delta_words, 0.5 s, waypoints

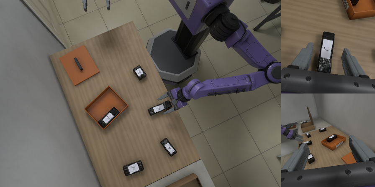R -200 826 561, 7 9 -99, -100 -2 -7, 94. L 124 1029 129, -61 74 -26, -39 0 92, 67. Base. Camera 1118, 0 98 18, 100 0 0

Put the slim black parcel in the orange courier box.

R right 0 L left 15 down 38 near 7 close 18 B500500500
